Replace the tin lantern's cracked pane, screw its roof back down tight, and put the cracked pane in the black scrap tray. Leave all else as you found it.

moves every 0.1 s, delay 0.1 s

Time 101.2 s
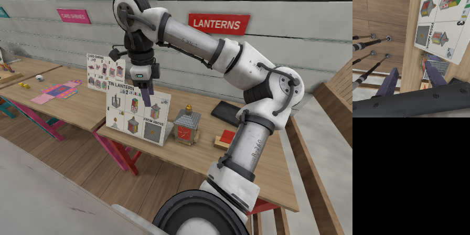C545 R481565339500600500506500600060e559538311

R542521530500533499500
R541522530500533499500
R541522530500533500500
R540522530501532500500
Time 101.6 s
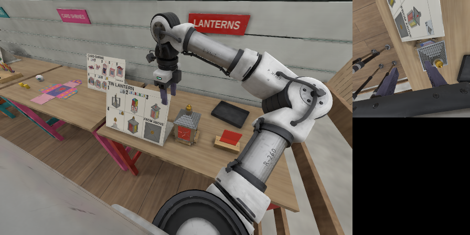C545 R498573351500600499549500587060e569541304

R539521529501531500500
R535519526500529500500
R528515520500523500500
R520511514500515499500
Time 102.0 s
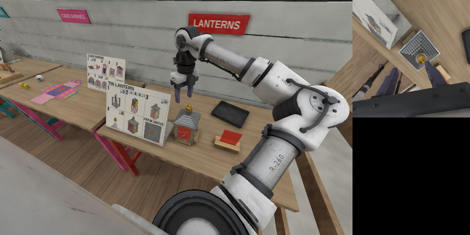C545 R513582362499600499581501559060e574543299

R510505507501507499500
hold
R500500500
R500500500500500500500
